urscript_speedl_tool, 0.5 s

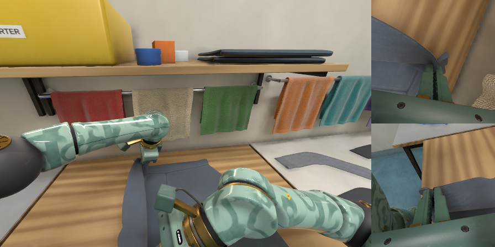R -79 312 98, -78 58 -22, -27 0 96, 7. L -164 368 453, -36 88 31, -29 -42 86, 4. Base. Head -5 25. Camera 459, 0 42 91, 100 0 0

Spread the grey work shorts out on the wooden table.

speedl(in_tool([-0.011, 0.000, -0.020, -0.03, 0.23, -0.05]), a=5) # right
rq_move(244) # right
speedl(in_tool([-0.008, -0.003, -0.007, -0.15, 0.30, 0.03]), a=5) # left
rq_move(251) # left
set_base([0.000, 0.000, 0.000])
set_head([0.00, 0.00])
